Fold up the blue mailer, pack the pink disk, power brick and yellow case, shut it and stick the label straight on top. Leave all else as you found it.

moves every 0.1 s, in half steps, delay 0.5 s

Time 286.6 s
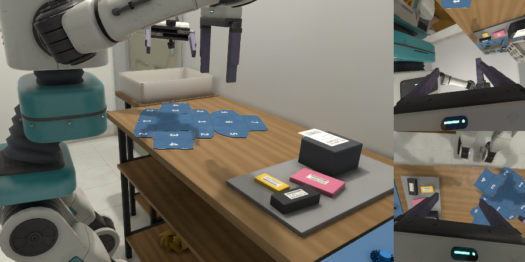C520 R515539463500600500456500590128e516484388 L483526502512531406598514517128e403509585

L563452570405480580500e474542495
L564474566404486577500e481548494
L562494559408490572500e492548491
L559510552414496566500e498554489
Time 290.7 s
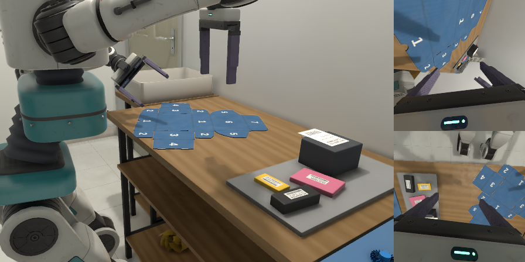C520 R515542469504600503454500589128e517484391 L463568535573535442562429535128e347561548

R501548608517490480500e488518574 L459524465500502500460
R499550608517490480500e483522575 L458524467500500500460
R501550608516488478500e481532576 L459524465500500500460
R501552608515488480500e476538576 L459526465500502500460
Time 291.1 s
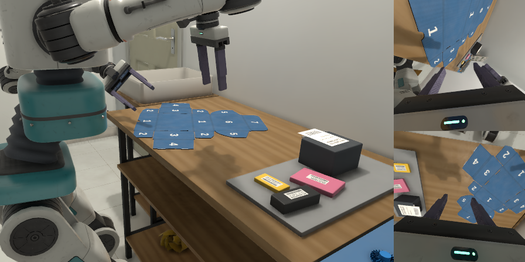C520 R515553493518598513446499584063e518488408 L454573527574535442561429535088e339561536

R500554606515488480500 L459526465500502500460
R500564599515488480500 L460528468500500500460e483482437
R501574589515490480500 L462532468499500502471e499496428
R502586568511494487500 L471538473e505502441
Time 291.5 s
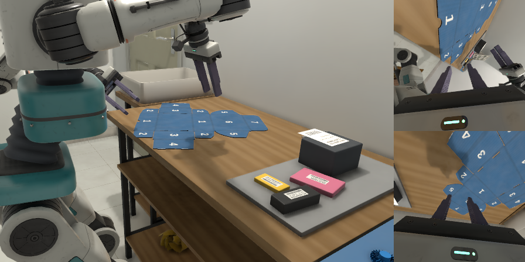C520 R516564516530592525439498580050e515491425 L445579520574535442561429535048e331558523

R499590546 L479542480
R500578525 L489542490500502500500
R500560513 L496536499
R503544505 L500528500
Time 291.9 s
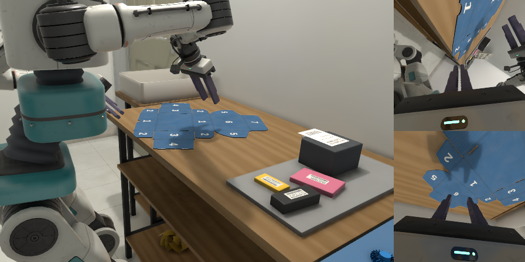C520 R516577538540584537433500574050e509500441 L436585513574535442561429535006e326554509

R500532500 L500524500
R501516498 L500514500
hold
hold
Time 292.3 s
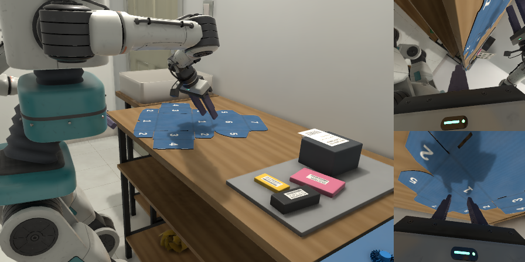C520 R516594547543581540432500573050e503513451 L432594509573535442561429535000e327554500

hold
hold
hold
L503500503
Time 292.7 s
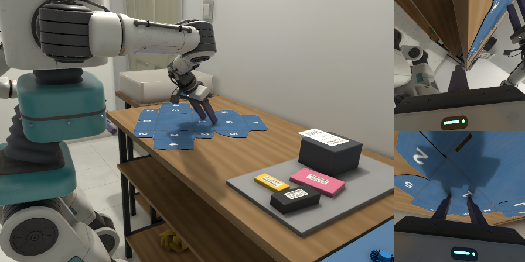C520 R516598547544580541431500573050e501516452 L432598509573535442561429534000e329556500

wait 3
R491520478486486510500 L499512502
R481522456473474516500 L500522500
R474524440466470518500 L501524498
R473526438464470518500 L500524500
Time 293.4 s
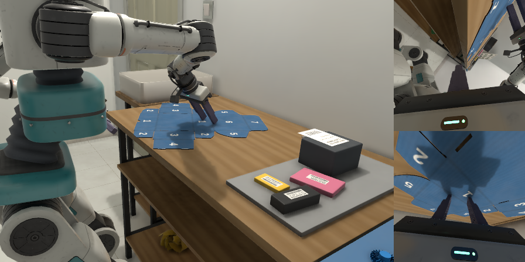C520 R516598547544580541431500573050e502516452 L433598509573535442562429534000e329556500

R471526437463468517500 L501524503
R471526435464468518500 L502524501
R472528433464468518500 L504524501
R475526437465468516500 L509522503
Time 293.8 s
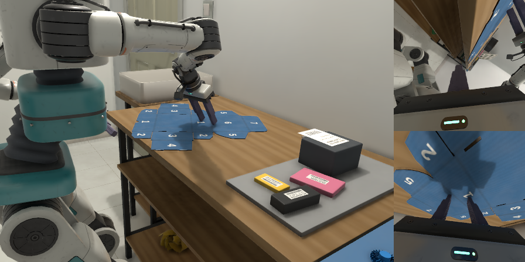C520 R514598543533586538423501564050e504514449 L432601509573535442562429534000e329557500

R478526448466468514500 L515514507
R480524453466470514500 L518506508
R481524456473478510500 L513502505
R488522466
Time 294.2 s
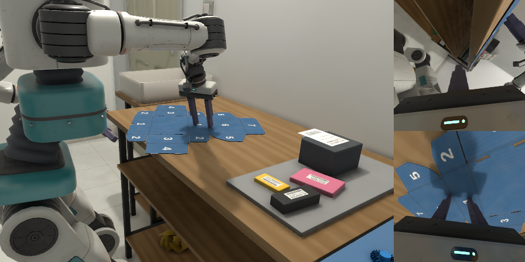C520 R509599532514596523411503545050e507513445 L433606509573535442562429534000e331558501

R494522481491496501500
R498522493
L501500503
hold
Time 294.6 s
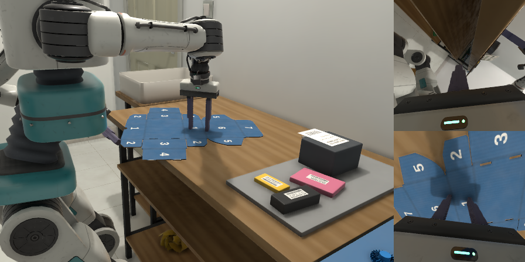C520 R505599524501600505403500525050e506514447 L436608511573535442562429534000e333561502

hold
hold
L513496494500516500500
L523486487500530500500
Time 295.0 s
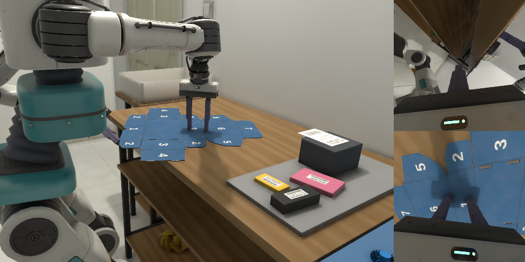C520 R504600522500600501403500522050e504514448 L436608510573535442562429534000e333562503

L520454492500522500500
L511420499500508500500
L516404501496506499500
L527402503492510497500e517510550
L539406505489514496500e537522565
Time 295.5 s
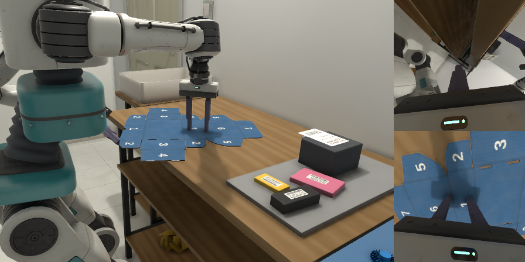C520 R504600522500600501403500522050e504515449 L437608510571535438563429531000e334563506

L547410505489516496500e551526579
L554414508489516496500
L561418508489516496500
L569426509492510497500
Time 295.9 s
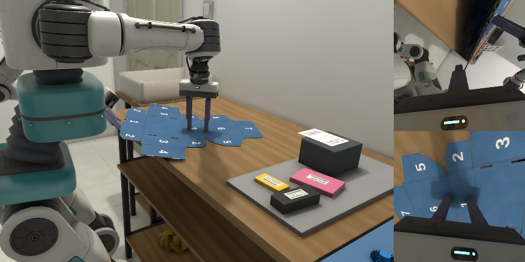C520 R504600522500600501403500522050e504515449 L440593509563535430566429524000e335563516

L573432508494504498500
L575444509
L563460507
L506498502
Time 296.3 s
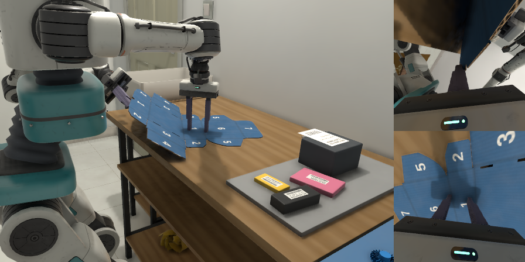C520 R504600522500600501403500522050e504515449 L449573509554528421568429521000e346568533

L446538497501498498500
L422564495503496499500e409498427
L425574496506494502500e411494419
L432582494509490503500
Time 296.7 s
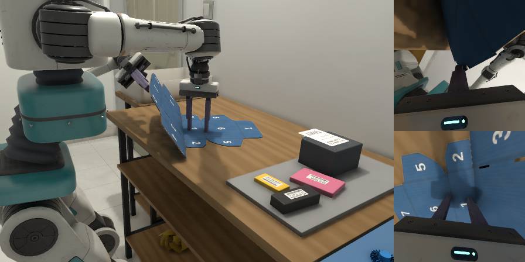C520 R504600522500600500403500522050e504515449 L465559511550525417568430520000e364570549

R497516495498504499500 L439588494511488504500
R494490494498524499500 L446594497513488505500
R484460492498546499500 L456598498513490505500
R467442491500558500500 L467602497508494503500
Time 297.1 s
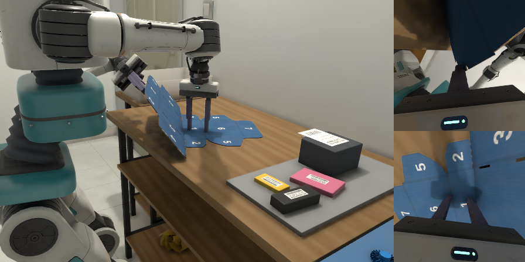C520 R504600522500600500403500522050e504515449 L458564510551525418567429521000e356570543

R450448481500560500500 L476596496
R440462478500560500500 L488560498
R436474478500560500500 L496520499
R433496479499560502500 L500504500
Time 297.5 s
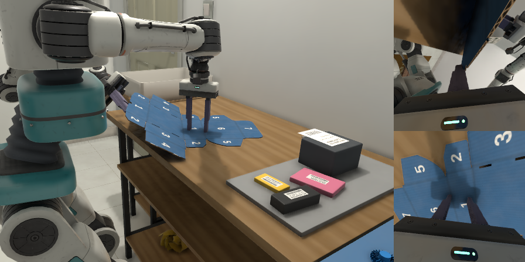C520 R504599521500600500404500529050e505514448 L445582509558532425567429521000e339566525

R436518483499560502500
R449540489499560502500
R461552495499558502500
R478552497500550500500
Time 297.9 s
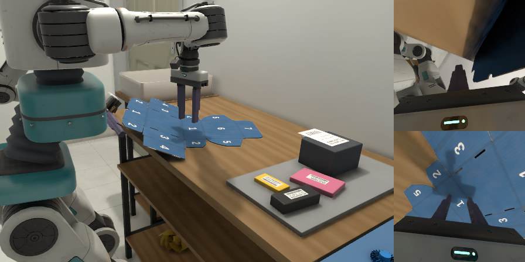C520 R494588518500600500426500568050e507506445 L439601509560534427567429521000e337565518

R489544501500538500500
R494534500500520500500
R496524499
R498522499499502502500
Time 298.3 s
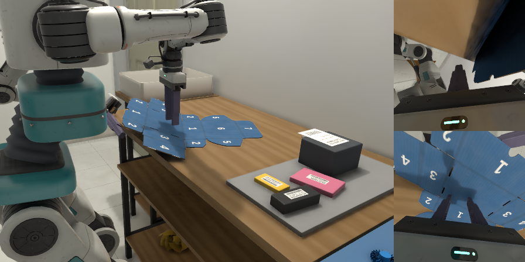C520 R481591514500600500463500593050e506505446 L439601509559535427567429521000e337565518

hold
hold
L512472502
L524444504
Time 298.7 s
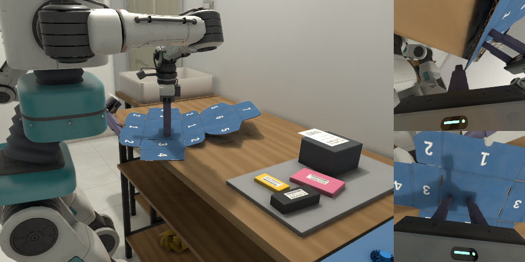C520 R477600514500600500491500600050e505509448 L439601509559535428567429520000e337565518

L539438505
L549444506
L559458507e541526535
L567474508e552532534
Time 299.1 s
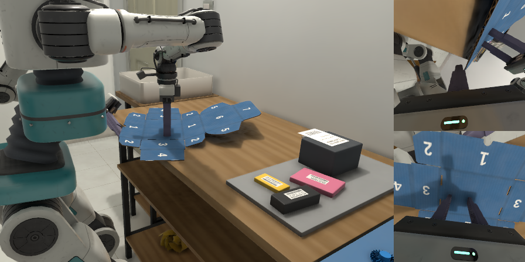C520 R477600514500600500491500600050e505510448 L439601509559535428567429520000e337565518

L570492507
L567504508
L555508506
L535502508
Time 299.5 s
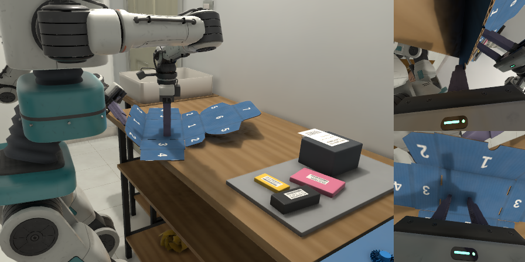C520 R477600514500600500491500600050e505510448 L445590509558536427568429520000e340566524

L488480517
L447456531
L445444555
L467448580499500502500
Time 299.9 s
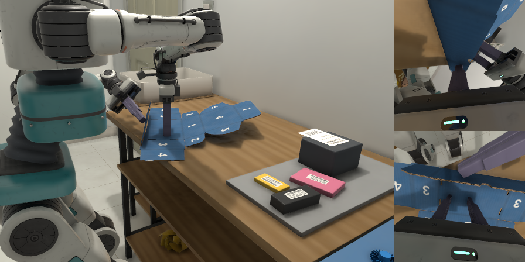C520 R477600514500600500491500600050e505510448 L459588510558536427568430520000e351572531

L488466597498498506500
L504482607496496511500
L520496608492492523500
L535504603488486534540
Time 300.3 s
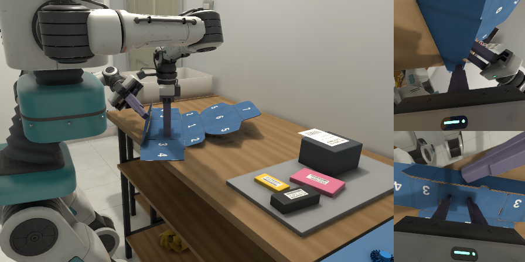C520 R477600514500600500491500600050e505510448 L457583514559535427568429520000e350571533

L550512595488484540540
L565516588488484540540e575466576
L574520582488484540540e589472566
L578522575488482540540e600476553
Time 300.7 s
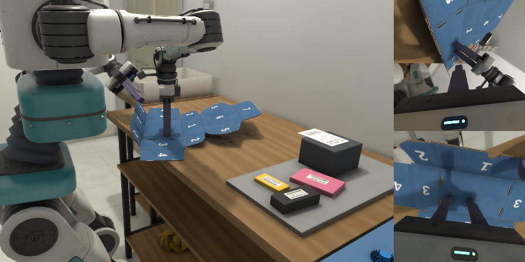C520 R477600514500600500491500600050e505510448 L453575533558537428570432522000e351565545

L588526559488482540540e612484538
L597532539488484540540
L602538522492486535540
L602542511495488528540
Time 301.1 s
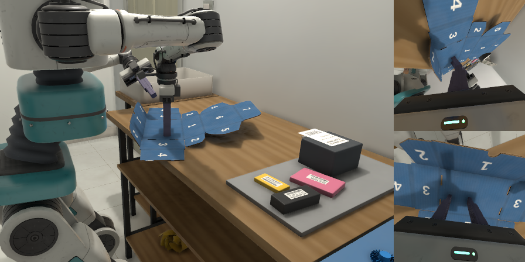C520 R477600514500600500491500600050e505510448 L464576554554546430583457535006e364558563

L585560506497492516522
L561574502
L532556498
L511524498503500499500
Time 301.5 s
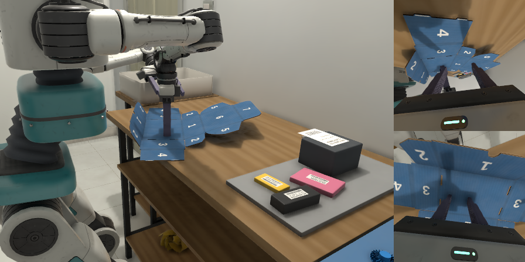C520 R477600514500600500491500600050e505510448 L482581567546555430587487548086e389553572

hold
hold
L502502501
hold
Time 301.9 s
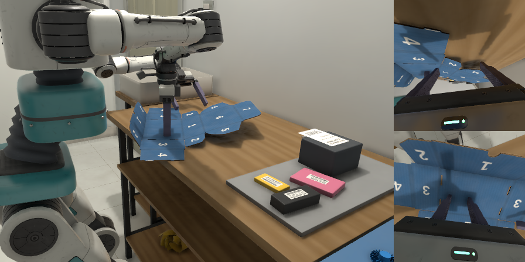C520 R477600514500600500491500600050e505510448 L500593569542558431585501553128e412551570

L504502482498510499500
L505502447492526497500
L507498422489538496500
L507494418489542496500
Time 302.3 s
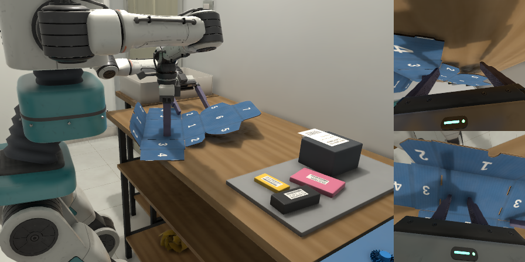C520 R477600514500600500491500600050e505510448 L501595568543559431585500553128e413552569

L495482422489542496500
L478466429488542498500
L464466452491534497460
L458484475494518498460
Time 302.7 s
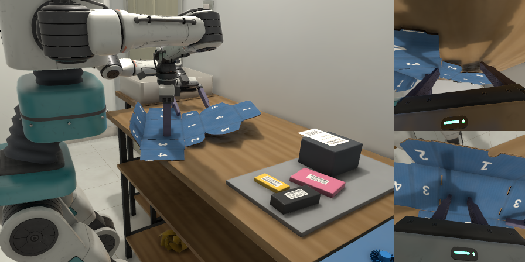C520 R477600514500600500491500600050e505510448 L501595561534556424591500541128e417552568

L455500491498506499460e447520518
L456506498e442516522
L469510498499500502460
L485514499498500506460
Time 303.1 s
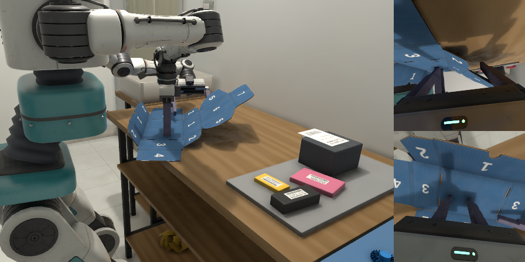C520 R477600514500600500492500600050e505510448 L499590546511548413599500513128e429548563

L497512501498500506460
L497508501499500504460
L497504501500500500460
L497506503502500501460
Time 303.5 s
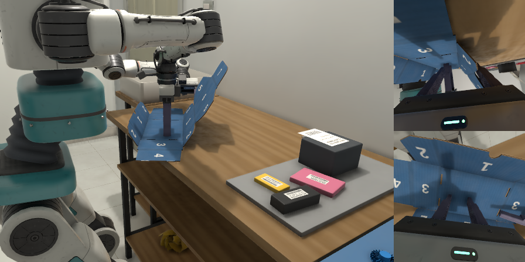C520 R477600514500600500492500600050e505510448 L490590543507547412600500508088e421552566

L499504502500500500460
L499504502500500500461
hold
hold
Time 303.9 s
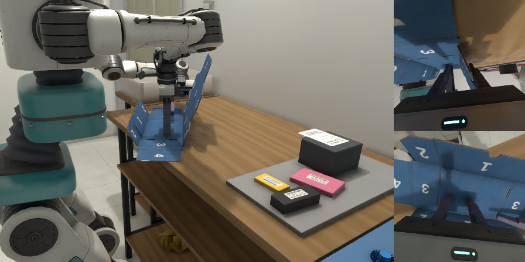C520 R477600514500600500492500600050e505510448 L489591543506547412600502508050e420553566

L499504502
hold
hold
R496492488500500500460
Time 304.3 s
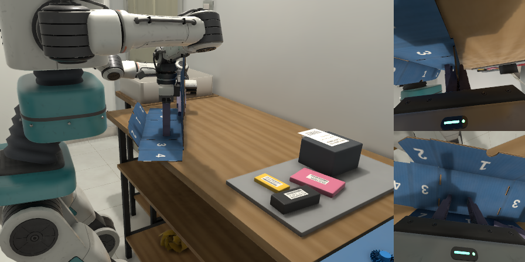C520 R477600514500600500492500600049e505510448 L489591543507547412600502508003e419553566

R490466473500500500460 L500504500499498502500
R495454452503502503460 L508504496499494502500
R504464427508506509460 L514504490500488500500
R512480415519526519500 L520504486500484500500
R516490410528546529500 L522504486501484498500
R519498407530556536500e549522305 L524504485501484498500
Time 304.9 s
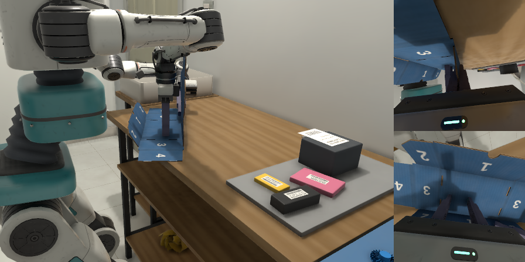C520 R476598512500600500492500600049e505509448 L489591543506547412600502508002e419553566

R521502406528558537500 L522504484501484498500e480514495
R527508408526556536500 L520504486499484497500
R531512409526554536500 L517504487500486500500
R530510411526556536500e428526307 L520504486500486500500
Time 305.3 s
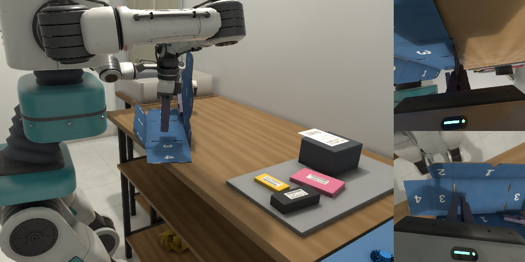C520 R477591497491599511506489599000e515504430 L491591541512547413599503516003e417555566

R523512413525558538500 L520504484501484498500
R509510431525558538500 L520504486501484498500
R496510456523556537500 L520504486499486497500
R506510496523556539500 L520504484499486497500
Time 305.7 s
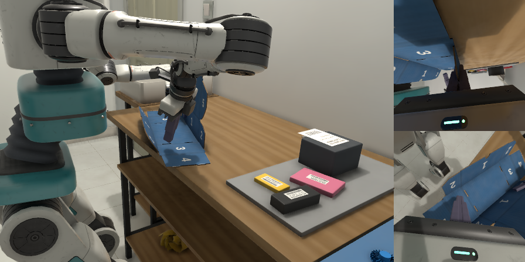C520 R482592477476589540551476583000e520512386 L495591538521547414597503526003e413557565

R525508527521554539500 L518504483501486498500
R542502531513534525500 L515504486500486500500
R557500524503508510500 L516506478497486501500
R562498521499494502500 L517506476496486499500
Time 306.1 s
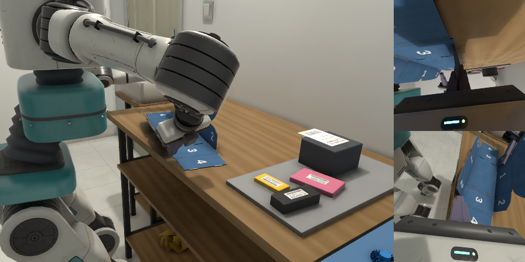C520 R485594460477571567586483548000e501516348 L499591535530547417594503535003e409560564

R558490522500488500500 L520502479498486499500
R561478533501486498500 L514502484500486500500
R547474550501488498500 L513502486501488498500
R511478561
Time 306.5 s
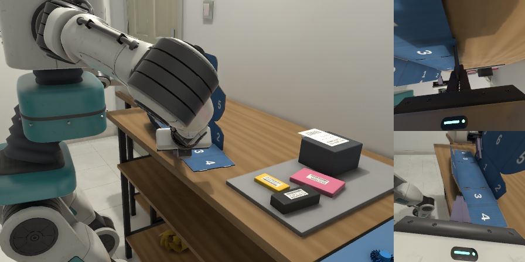C520 R491594463486557581599500517000e494519342 L501591533536548420591502542003e407562563

R476486559
R452496549
R442504533500500500500
R446510516
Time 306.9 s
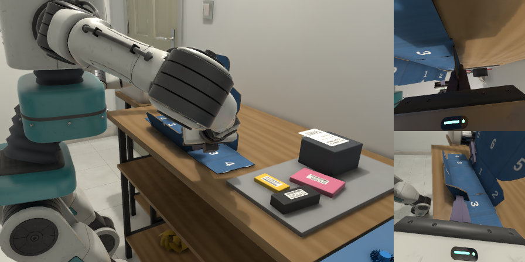C520 R504591469479557579597500525000e499521347 L505591529544547423586503551002e403565561

R471510499
R523504476
R568502462
R586502464
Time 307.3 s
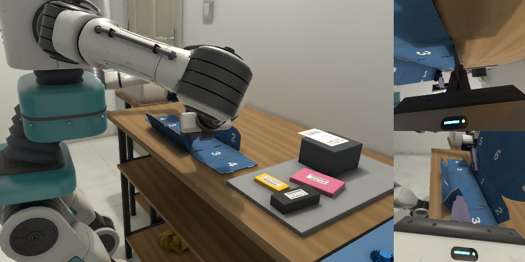C520 R498589480478557579596500527000e507521357 L505591528544547424586503551002e403565561

R592504472
R596508478
R597512482
R596514484
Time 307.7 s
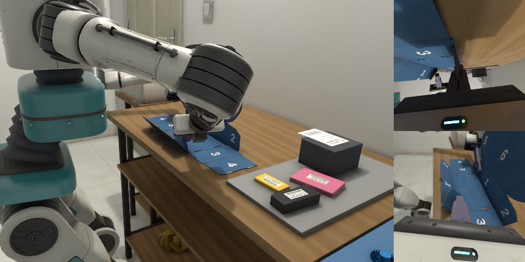C520 R497590478478558579596500526000e507521357 L505591528544547424586503551002e403565561

R594512492
R592512508
R576510532
R526506555
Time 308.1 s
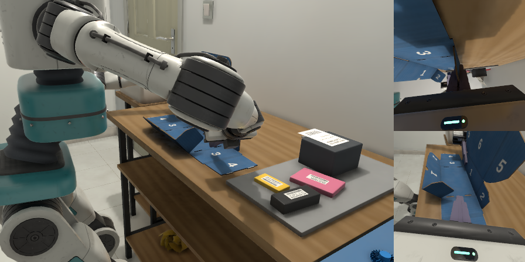C520 R517591472478557579596500527000e504524354 L505591528544547424586503552002e403565561

R478502558
R448500522e498490489
R436500489e486482461
R430500489
